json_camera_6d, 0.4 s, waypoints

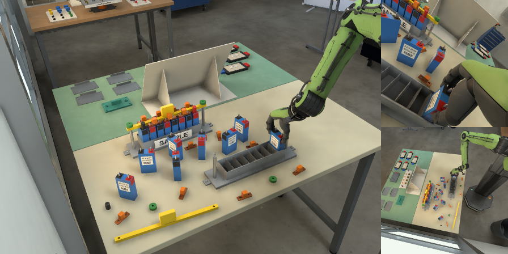R 316 28 1235, 4 79 62, -45 -54 72, 50, tips 16 12 124, 24 77 125, 7 77 125, -10 43 56. Base. Camera 879, -4 -80 -60
{"arm": {"position": [0.316, 0.028, 1.235], "rotation": [-0.894, 0.307, -0.325, -0.445, -0.538, 0.716], "gripper": 0.050, "thumb": [0.016, 0.012, 0.124], "index": [0.024, 0.077, 0.125], "middle": [0.007, 0.077, 0.125], "ring": [-0.010, 0.043, 0.056]}, "base": [0.000, 0.000, 0.000]}

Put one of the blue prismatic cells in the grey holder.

{"arm": {"position": [0.316, 0.029, 1.234], "rotation": [-0.895, 0.307, -0.325, -0.445, -0.540, 0.715], "gripper": 0.053, "thumb": [0.016, 0.010, 0.124], "index": [0.024, 0.079, 0.126], "middle": [0.007, 0.079, 0.125], "ring": [-0.010, 0.043, 0.056]}, "base": [0.000, 0.000, 0.000]}
